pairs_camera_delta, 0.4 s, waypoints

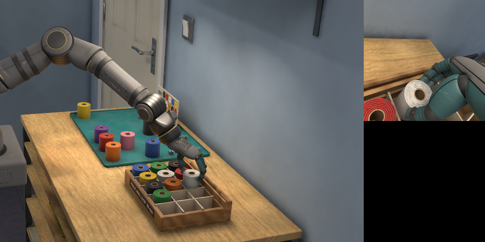R 28 143 1675, 8 84 54, 82 25 -51, 42, tips 11 11 104, 18 66 105, 3 66 105. Base. Camera 803, 7 -93 -35

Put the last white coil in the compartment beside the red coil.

position x=-1 y=+19 z=+7 rotation rx=+0.0 ry=+0.1 rz=-0.1 grip=-15 thumb thumb_x=+2 thumb_y=+17 thumb_z=-3 index index_x=-1 index_y=-11 index_z=-2 middle middle_x=+0 middle_y=-6 middle_z=-1 | base forward=+0 left=+0 turn_left=+0.0
